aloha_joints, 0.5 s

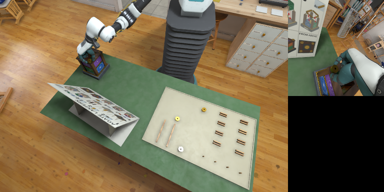R joints 26 45 89 12 -92 52, 477 -584 172, -1 -2 -100, 49 -87 1, 16, tips 13 25 125, 17 68 125, 7 44 70, -10 42 62, -22 41 56. Torso joints 352. Base. Camera 996 -111 823, -45 -13 -88, -20 98 -4
[0.448, 0.783, 1.550, 0.208, -1.605, 0.911, 0.17, 0.013, 0.025, 0.125, 0.017, 0.068, 0.125, 0.007, 0.044, 0.070, -0.010, 0.042, 0.062, -0.022, 0.041, 0.056, 0.352, 0.000, 0.000, 0.000]

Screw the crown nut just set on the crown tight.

[0.448, 0.783, 1.551, 0.208, -1.605, 0.911, 0.00, 0.007, 0.041, 0.124, 0.026, 0.052, 0.122, 0.007, 0.044, 0.072, -0.010, 0.041, 0.065, -0.021, 0.041, 0.059, 0.352, 0.000, 0.000, 0.000]
